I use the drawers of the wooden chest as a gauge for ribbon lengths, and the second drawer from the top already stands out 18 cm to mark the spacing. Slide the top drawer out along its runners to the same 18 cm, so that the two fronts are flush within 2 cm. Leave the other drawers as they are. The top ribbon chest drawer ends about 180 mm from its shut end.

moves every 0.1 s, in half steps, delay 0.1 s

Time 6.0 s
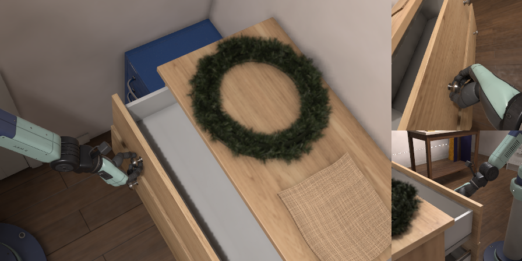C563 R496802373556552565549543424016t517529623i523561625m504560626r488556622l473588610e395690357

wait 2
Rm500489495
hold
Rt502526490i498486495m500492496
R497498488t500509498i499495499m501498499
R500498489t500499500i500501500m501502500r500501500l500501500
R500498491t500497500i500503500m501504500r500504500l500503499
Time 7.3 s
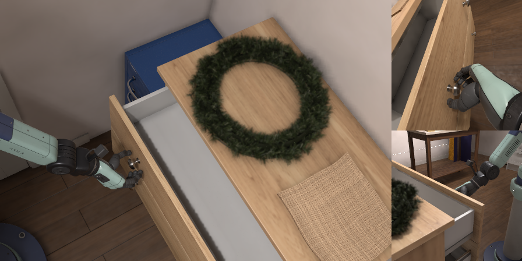C563 R496802371556552564548543424064t516504624i522585625m504581625r487580622l472599605e394689356

R476476471t499502500r501508499l500503499
R463464457i499500500l500501500e461464467
R449452440t500503500r500503500l500497501e448452449
R442446434l500494503e439448438
R447452441l500493503e446454439
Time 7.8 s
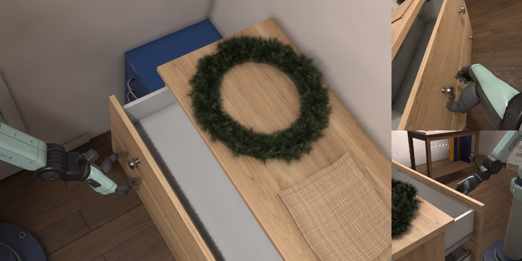C563 R489795363556552564548543423065t515507624i521587625m504587625r488587622l473596607e387682349

R460464455l500494502e458466451
R477480473l500495502e475480470
Re489490485
hold
hold
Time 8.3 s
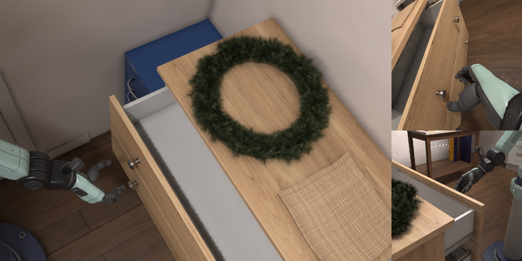C563 R483790357556552564548543424065t515507624i521587625m504587625r488587622l472590609e382678342

hold
hold
hold
hold
hold
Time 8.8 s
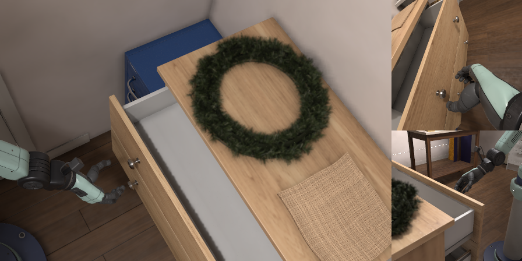C563 R483790357556552564548543424065t515507624i521587625m504587625r488587622l472590609e382678342

hold
hold
hold
hold
hold
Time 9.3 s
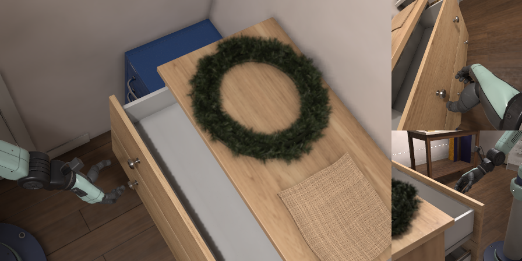C563 R483790357556552564548543424065t515507624i521587625m504587625r488587622l472590609e382678342

done
